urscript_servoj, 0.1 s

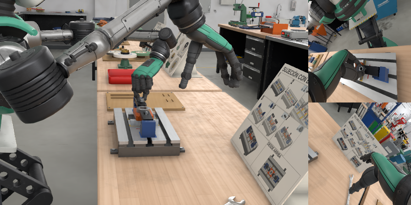R joints 112 90 -73 112 -93 82 -158, 467 -401 258, 0 1 -100, 100 0 0, 96, tips 15 -12 123, 21 106 124, 4 106 125, -13 107 122, -28 104 102. L joints 102 19 -90 66 127 -103 -106, 489 41 106, 0 -1 -100, 92 38 0, 4, tips 15 -34 125, 15 -60 126, 7 -45 63, -10 -43 56, -22 -42 51. Torso joints 204. Base. Camera 32 -1099 437, 39 88 -27, 92 -39 4
servoj([1.9544, 1.5645, -1.2768, 1.9500, -1.6183, 1.4391, -2.7526]) # right
rq_move(0) # right
set_thumb([0.015, -0.012, 0.123]) # right
set_index([0.021, 0.106, 0.124]) # right
set_middle([0.004, 0.106, 0.125]) # right
set_ring([-0.013, 0.107, 0.122]) # right
set_little([-0.028, 0.104, 0.102]) # right
servoj([1.7767, 0.3324, -1.5764, 1.1549, 2.2126, -1.7900, -1.8541]) # left
rq_move(245) # left
set_thumb([0.015, -0.034, 0.125]) # left
set_index([0.015, -0.060, 0.126]) # left
set_middle([0.007, -0.045, 0.063]) # left
set_ring([-0.010, -0.043, 0.056]) # left
set_little([-0.022, -0.042, 0.051]) # left
set_torso([0.204])
set_base([0.000, 0.000, 0.0000])

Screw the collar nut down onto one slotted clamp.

servoj([1.7758, 0.3427, -1.5743, 1.1661, 2.2151, -1.7752, -1.8300]) # left
rq_move(255) # left
set_thumb([0.015, -0.036, 0.124]) # left
set_index([0.016, -0.058, 0.125]) # left
set_ring([-0.010, -0.044, 0.056]) # left
set_little([-0.021, -0.042, 0.051]) # left
